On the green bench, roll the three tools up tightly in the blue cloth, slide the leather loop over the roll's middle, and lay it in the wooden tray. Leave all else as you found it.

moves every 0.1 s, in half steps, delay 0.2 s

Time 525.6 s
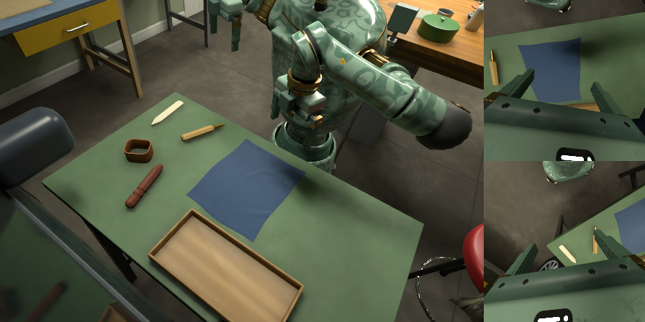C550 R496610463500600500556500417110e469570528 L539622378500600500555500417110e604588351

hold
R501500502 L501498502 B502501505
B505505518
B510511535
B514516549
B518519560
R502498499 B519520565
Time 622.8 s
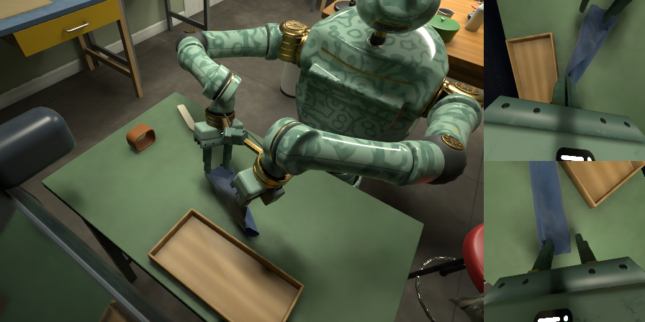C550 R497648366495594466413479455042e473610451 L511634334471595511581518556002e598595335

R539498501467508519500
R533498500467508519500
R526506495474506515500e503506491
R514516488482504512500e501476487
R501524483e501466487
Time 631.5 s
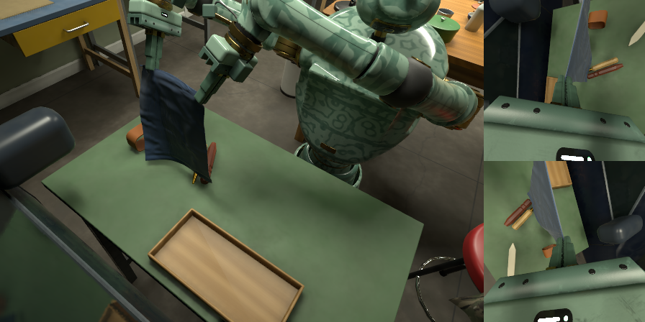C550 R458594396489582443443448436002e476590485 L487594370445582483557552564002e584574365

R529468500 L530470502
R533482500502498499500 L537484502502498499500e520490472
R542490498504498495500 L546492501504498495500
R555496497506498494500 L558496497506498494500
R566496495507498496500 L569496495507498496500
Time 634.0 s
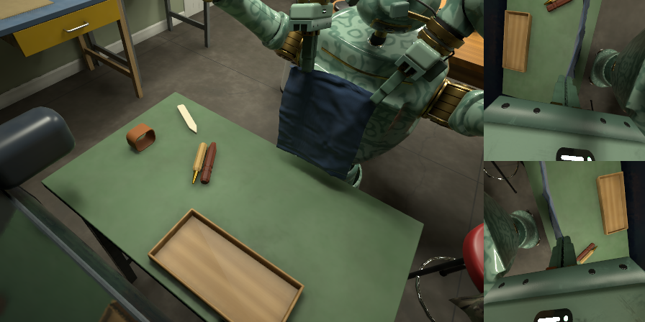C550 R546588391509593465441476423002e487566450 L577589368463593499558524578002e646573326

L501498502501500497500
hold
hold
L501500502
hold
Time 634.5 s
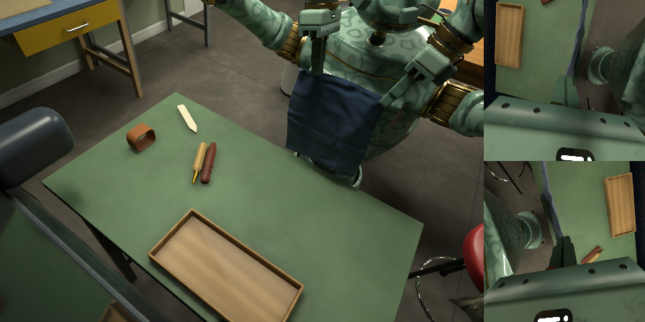C550 R550590392511594466441479422002e489565447 L581590368465594502559521578002e649574326

hold
hold
hold
hold
hold
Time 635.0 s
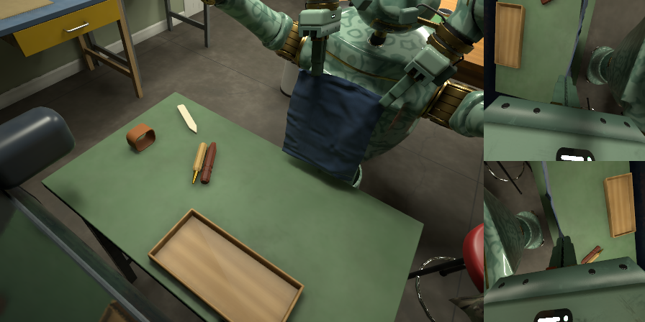C550 R550590391511594466441479422002e489565447 L581590368465594502559521578002e649574326

hold
hold
hold
hold
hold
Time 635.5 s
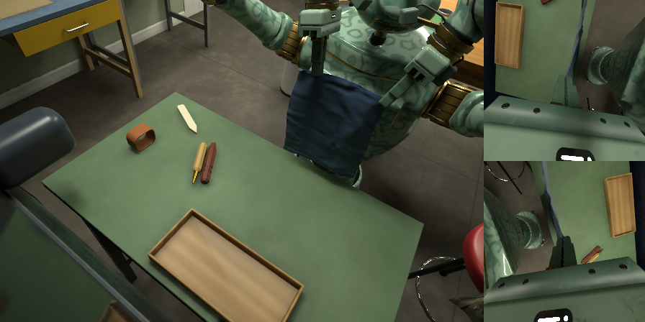C550 R550590391511594466441479422002e489565447 L581590368465594502559521578002e649574326

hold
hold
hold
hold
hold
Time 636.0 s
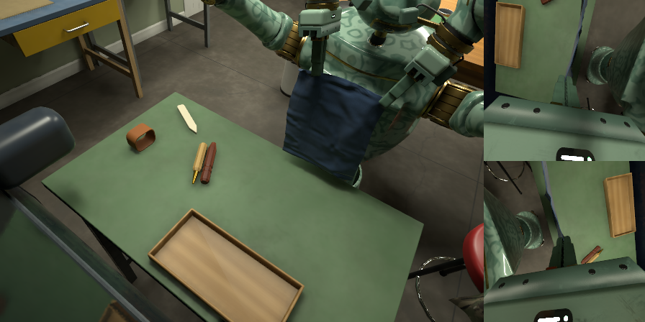C550 R550590391511594466441479422002e489565447 L581590368465594502559521578002e649574326

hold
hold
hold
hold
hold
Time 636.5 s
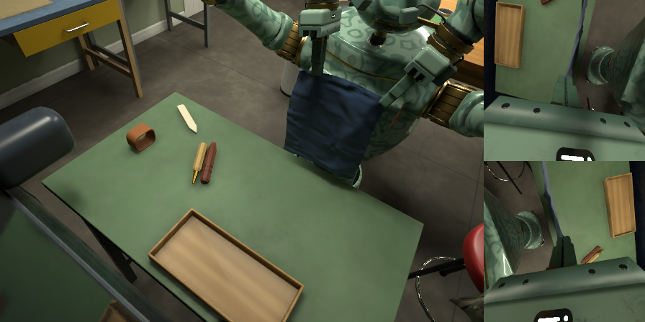C550 R550590391511594466441479422002e489565447 L581590368465594502559521578002e649574326

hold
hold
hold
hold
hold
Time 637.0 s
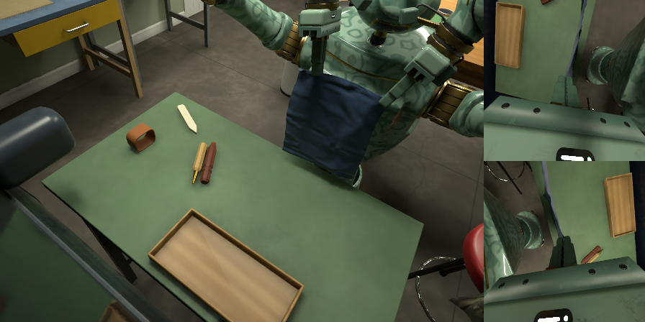C550 R550590391511594466441479422002e489565447 L581590368465594502559521578002e649574326

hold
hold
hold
R500516500 L500516500
R500534500 L499532498
R498540497 L498538497
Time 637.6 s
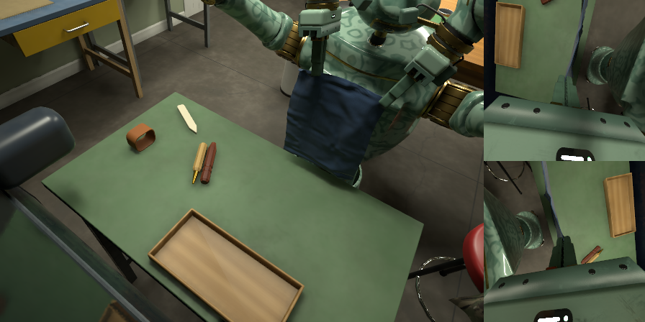C550 R550590391511594466441479422002e489565447 L581590368465594502559521578002e649574326

R496536493 L497536495
R491530489 L492532488
R485526481 L485528481
R477528472 L478526471
R471530464 L473530463
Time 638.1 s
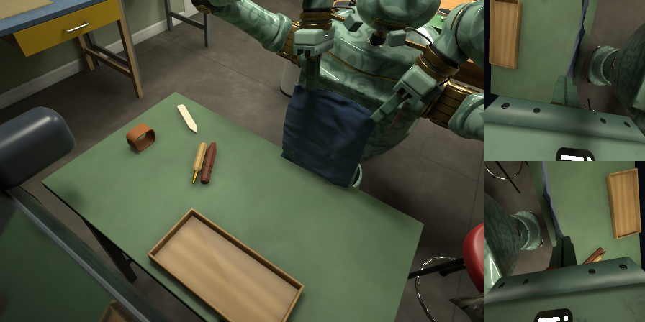C550 R549600389511594466441479422002e486570445 L580600366465594502559521578002e649580323

R468538459502500499500 L468536456502500499500
R465546454503500498500 L466544453
R462554451503500498500 L463552452503500498500
R461558449503500498500 L462558451503498498500
R461560449503500498500 L461560449503498498500
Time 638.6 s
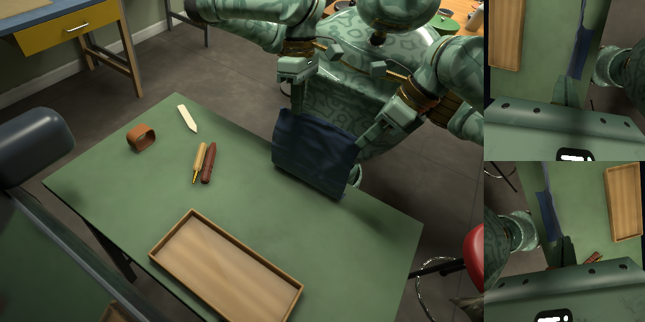C550 R540610378513594469441482421002e483577443 L571610355466594503559519578002e648587321

R461562449505500497500 L463560448505500497500
R462562451504500495500 L463562448505500497500
R462562451504500495500 L461564449505500497500
R462564451505502497500 L462564451505500497500
R462566451505502497500 L462564451505500497500
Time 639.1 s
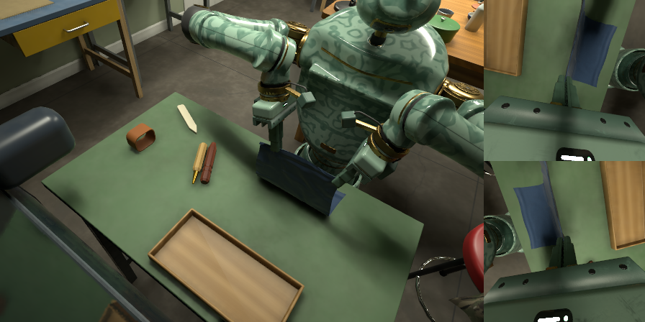C550 R530627364516595473441487421002e481588438 L561627341469595508560513579002e645596318

R462566451503500498500 L464564449505500497500
R462566451505500497500 L462566451504500495500
R461568449505500497500 L461568449504500495500
R461570449507500496500 L461570449505500497500
R465568454507500496500 L466568453507498496500
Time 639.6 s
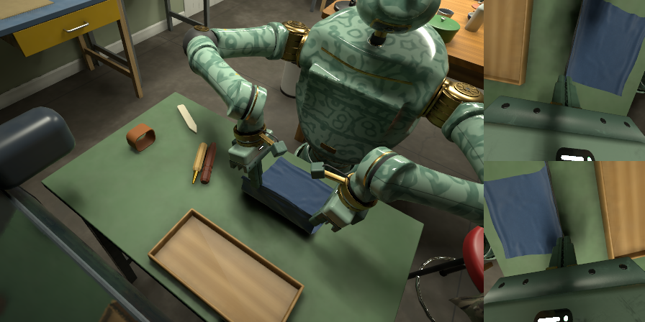C550 R520645351520596478440494420002e482598430 L551645328474596513560506579002e638605318

R469560461507500496500 L471560459507498496500
R476546471505502497500 L477546469505500497500
R483534478503502498500 L483534478503500498500
R488522486502500499500 L487522484503500498500
R493514490503500498500 L493514490
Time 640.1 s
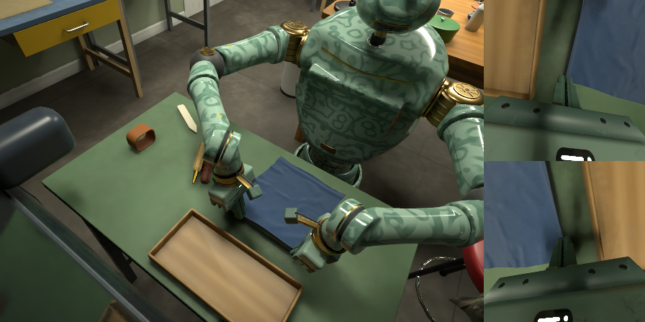C550 R512661340524596484440502420002e487607421 L543661317478596519560498580002e627612319

R497506495 L497506495
hold
hold
hold
hold
hold
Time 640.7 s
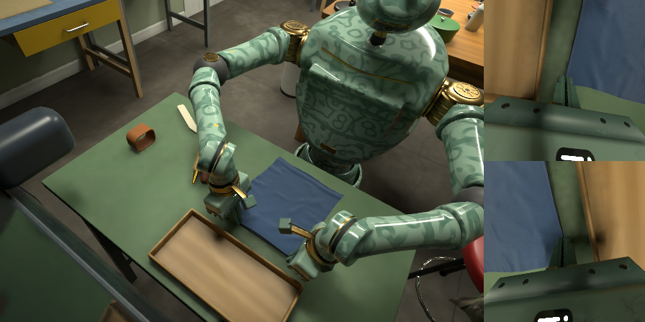C550 R510664338525596485440504420002e489609418 L541664315478596520560497580002e624614320

R496498498500500500514 L498498497500500500514
R494492494500500500515 L496494493
R496466501 L501470494
R496438512500500500505 L511444498
R489430531498508501500 L533428502501500502500
R482442545500516500508 L555430507502500503504
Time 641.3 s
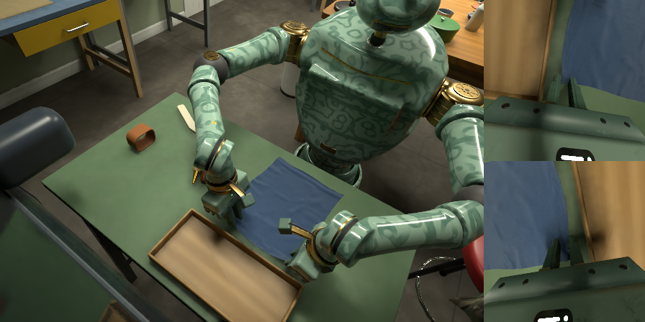C550 R509660338525596485440504420022e489607417 L541660313478596520560497580016e623612321

R476466554500524500500 L574446511504500507500
R476488554501532502509 L587464515507500510500
R474498555501538502500 L593474517508500512500e608518493
R474498555501538502508 L595476516508500512503
R473498557503538501500 L595476516508500512500
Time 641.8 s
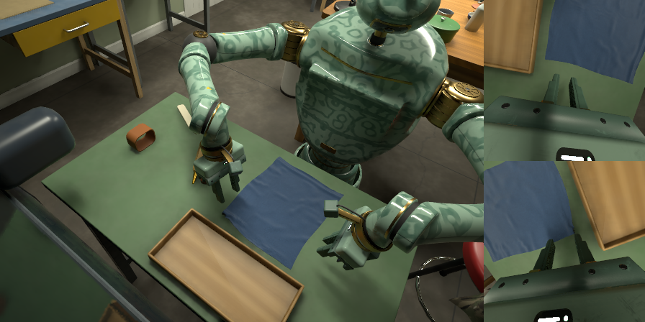C550 R504650350520596480424503435039e481601430 L558646316472593523560498580020e641607317

R473500557501536502508 L596476518508500512500
R473500557501536502500 L596476518508500512500
R474500555500536500509 L589476515508500512500
R473498557501538502500 L557486510
R473500557503538501508 L521494506504502502503
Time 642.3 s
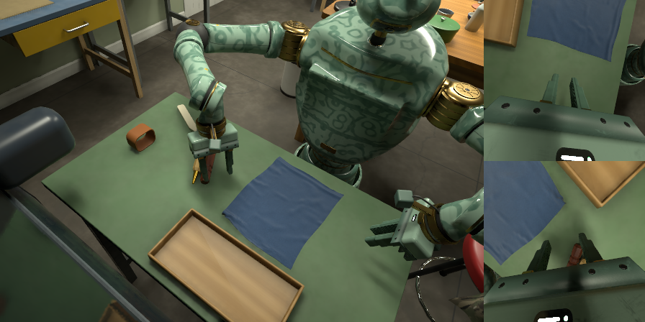C550 R496650365511596475407502464064e474602447 L583640319462588528560501580023e670610321

R470500556503538501500
R470500556501538502508
R474500558501536502500
R476500554501534502500
R484500534501522502500 L501500502
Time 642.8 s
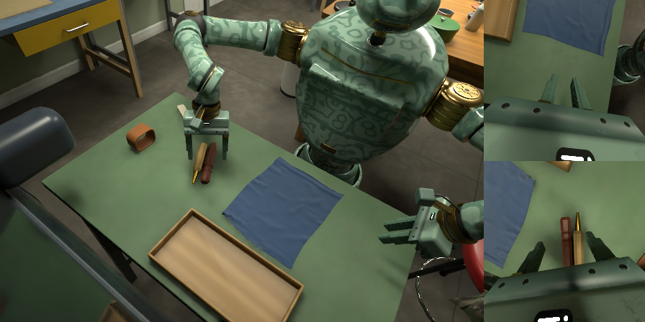C550 R489650380501596474400501499080e472602463 L588639320460586530560500580026e677610323

hold
hold
R500498500
R499504503500500500497
R501534512500502500500
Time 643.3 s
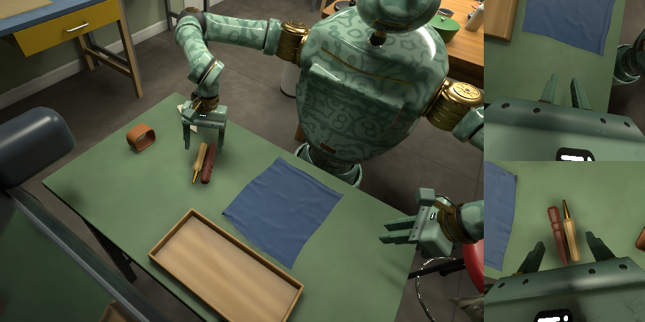C550 R486650386497597474401500512080e472603470 L588639320460586530560500580026e677610323

R501566519500504500500
R500570514
R500556507
R502530503
R501508502
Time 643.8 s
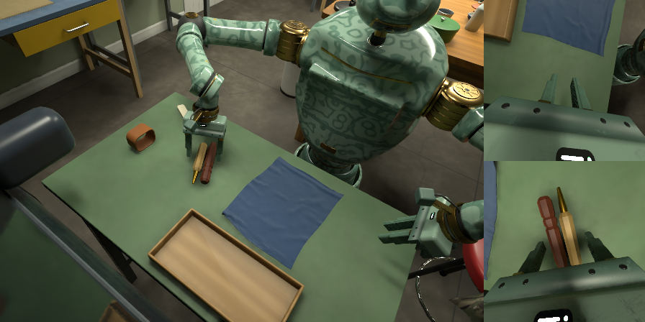C550 R486662388496597474401500514077e471608473 L588639320460586530560500580026e677610323

hold
R500498500500500500460
R500500500500500500460
R501500502500500500460
R501498502500500500460
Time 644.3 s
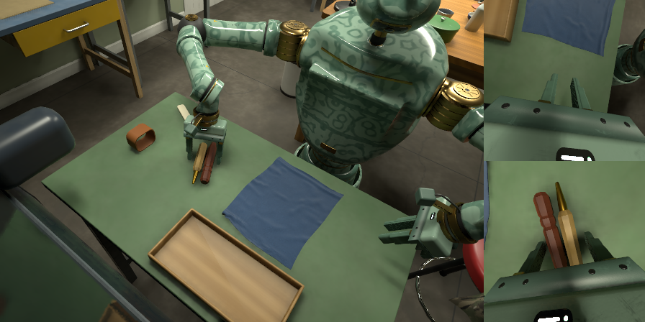C550 R486665388496597474401500514060e471609473 L588639320460586530560500580026e677610323

R501498502500500500460
R500498500500500500460
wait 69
R510476493500488500500e500484493
R523456485500476500500e499476481
R545462470500468500500e500478464
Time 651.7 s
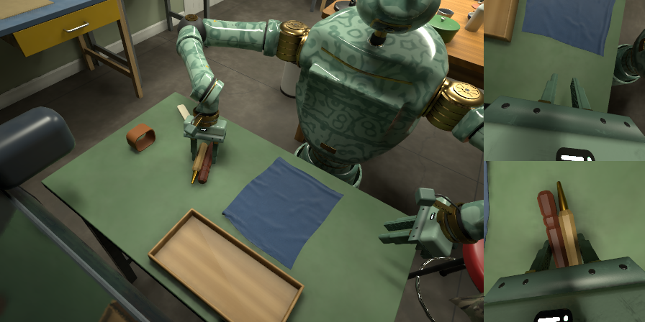C550 R486665388496597474401500514048e471609473 L588639320460586530560500580026e677610323

R563484458500466500500
R571494451500464500500
R575500450500464500500
R575500450499464498500
R575498450499462498500
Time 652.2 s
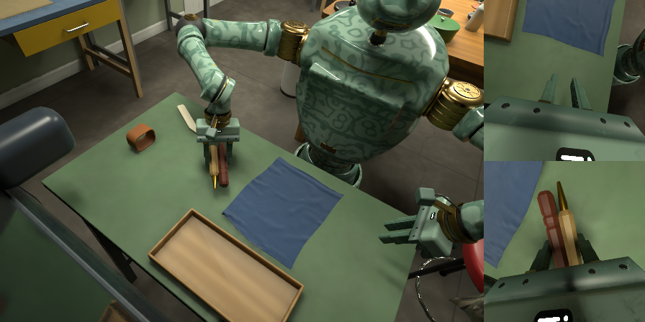C550 R498659380503597475401500486048e472605461 L588639320460586530560500580026e677610323

R573498451499462498500
R573498451498464501500
R573498451498464501500
R573498451499464498500
R573500451499464498500
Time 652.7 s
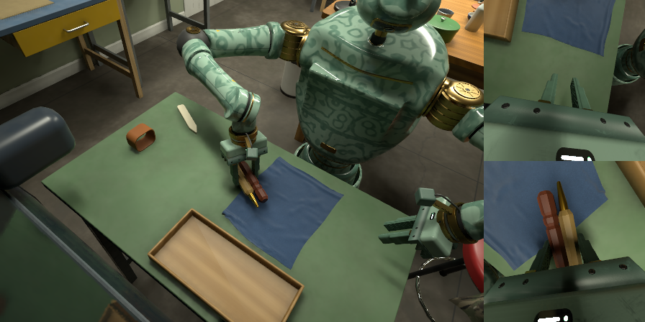C550 R518659366512597478411500454048e476605441 L588639320460587530560500580026e677610323

R572500452500466500500
R565504457498470501500
R555512464497474499500
R537524476499484498500
R520528487500494500513
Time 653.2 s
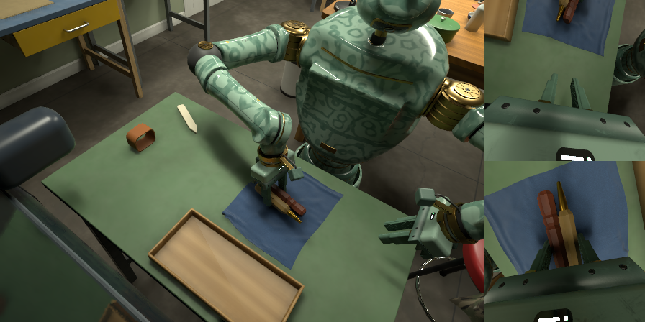C550 R536659353518597483431500428048e486605422 L588639320460587530560500580026e677610323

R507518496
hold
hold
hold
hold
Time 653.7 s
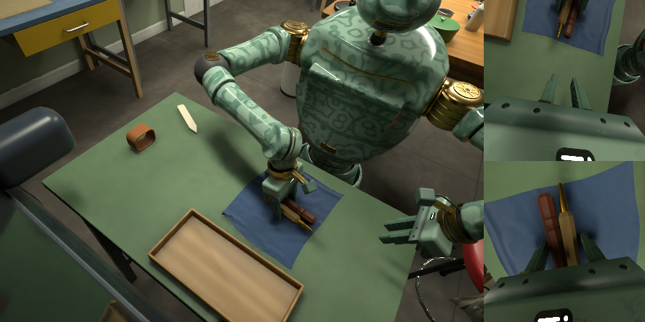C550 R542665349520597484436500423061e490608417 L588639320460586530560500580026e677610323

R500464500
R498432504
R484422520500504500500
R467432541500506500497
R449460560500508500500
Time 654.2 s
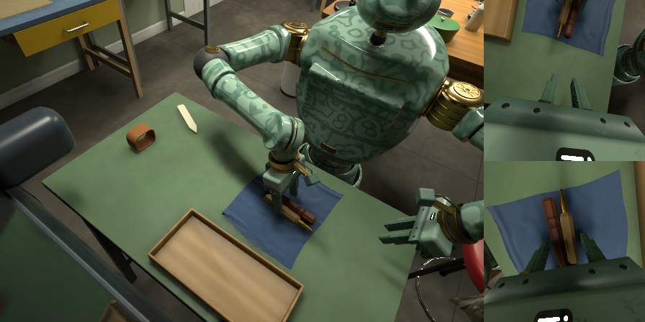C550 R541656350520597484436500423061e489604418 L588639320460586530560500580026e677610323

R434488575500510500500
R430502583502512499500
R428502584502512499500
R428502584500510500500
R428502584501510502497
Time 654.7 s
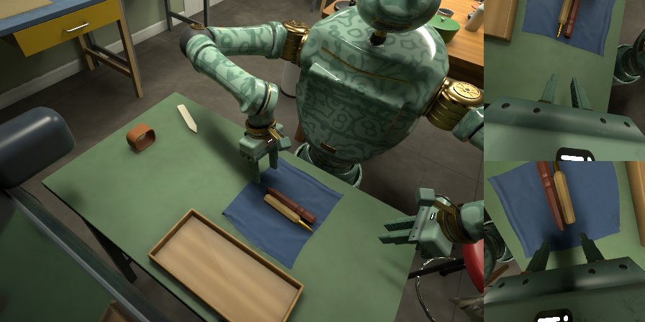C550 R526649368519596481429500430058e479599436 L588639320460586531560500580026e677610323

R428504584503512501500
R428504584503512501500
R428504584502512499500
R429502585500512500500
R428502586501510502500
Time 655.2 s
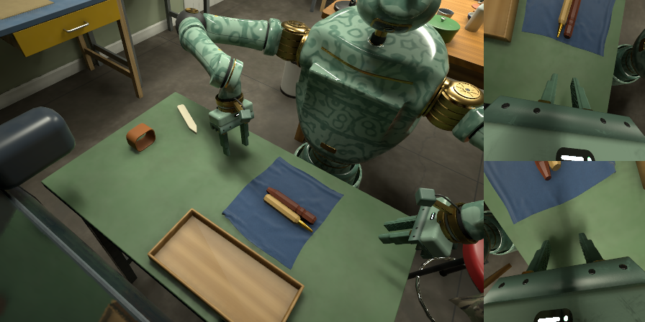C550 R507650389516596479422500437055e472601465 L588639320460586531560500580026e677610323

R427504585503510501497
R427504582503512501500
R428504584501512502500
R427502585501512502500
R427502585502512499500
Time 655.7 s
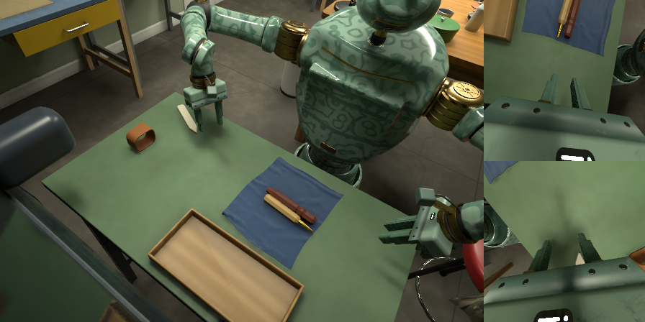C550 R488650411514596478416500446052e475605493 L588639320460586531560500580026e677610323

R427504585502512499500
R432504579501510502497
R458502552501506502497
hold
hold
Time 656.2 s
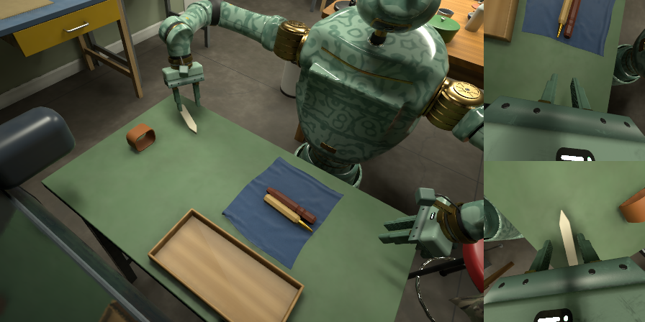C550 R470651432512596476411500454049e485609512 L588639320460586530560500580026e677610323

hold
hold
hold
R500534500
R497566499500498500500
R498570501
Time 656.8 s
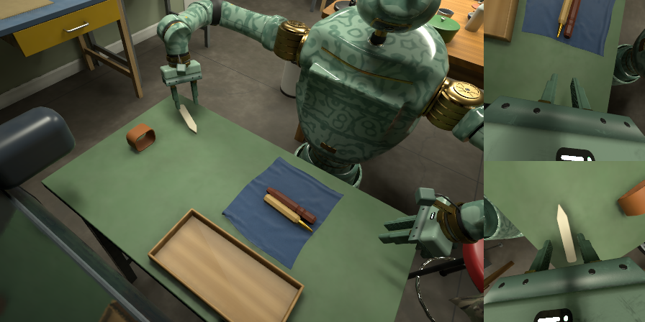C550 R469651433512597477411500455049e486609513 L588639320460586530560500580026e677610323

R499552503
R501528502
hold
hold
R500500500500500500460 L500500500
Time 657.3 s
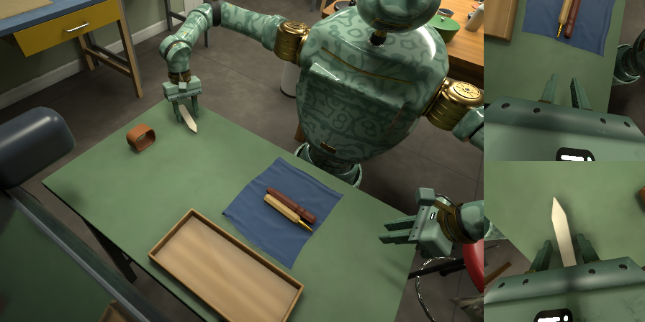C550 R469665433512597477411500454049e486610514 L588639320460586530560500580026e677610323

R500500500500500500460
R500500500500500500460
R501500502500500500475
hold
hold
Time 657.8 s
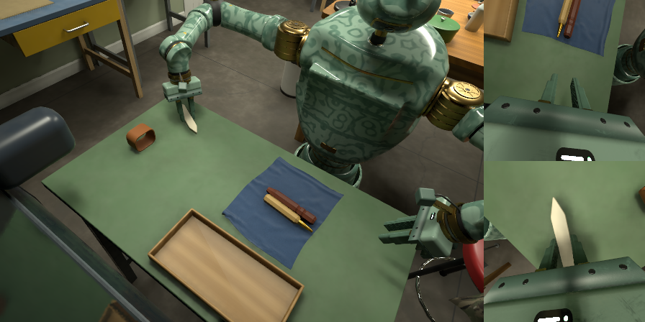C550 R469665433512597477411500454025e486610514 L588639320460586530560500580026e677610323

R511460488500492500500
R524426472500486500500
R545436449500486500500
R562468430500486500500
R571490419500486500500
R572498416500486500500
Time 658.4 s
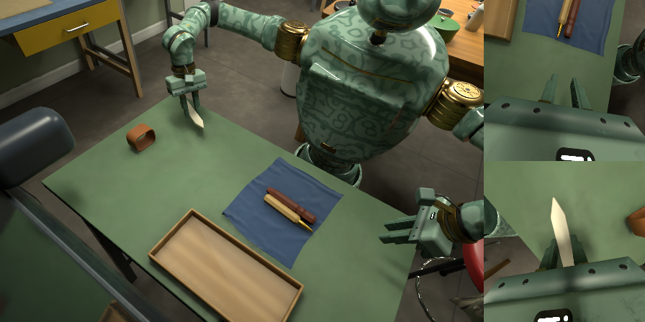C550 R476654425514597478416500446025e483609509 L588639320460586530560500580026e677610323

R573500418499488498500
R573500418497488499500e472490408
R573500418497488499500e477488405
R572500416497488499500
R573500418499488498500
